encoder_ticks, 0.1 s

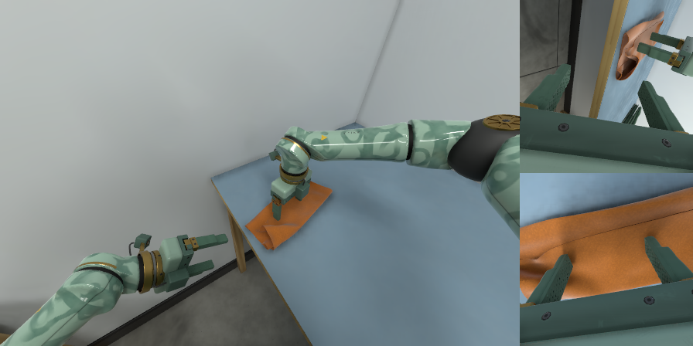R joints 103 24 -108 91 -114 87 0, 524 -107 844, 0 -1 -100, 65 -76 1, 90. L joints 6 42 -24 138 68 -58 -91, 387 90 858, 42 -75 -50, 24 -44 86, 84. Torso joints 258. Base. Head -3 43. Camera 183 -4 1298, 73 -4 -68, -5 -100 0
3220,2321,819,3078,749,3043,2047,90,2120,2526,1774,3613,2821,1384,1007,84,258,0,0,2048,2013,2537

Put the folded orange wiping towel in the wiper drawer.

3219,2320,819,3076,749,3042,2046,90,2120,2526,1774,3613,2821,1383,1008,84,258,0,0,2048,2012,2537
